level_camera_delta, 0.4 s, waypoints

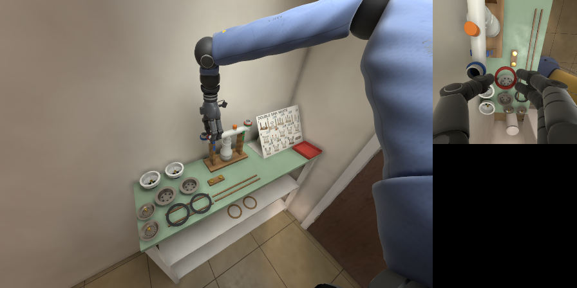R -27 408 594, -1 100 0, 48 0 -88, 42, tips 0 -33 176, 15 32 178, -15 32 178. Base. Head -8 38. Camera 719, 0 62 79, 100 0 0

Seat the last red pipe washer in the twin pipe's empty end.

R476489567501500500499t500501500i500499500m500500500 B500500500 E501500
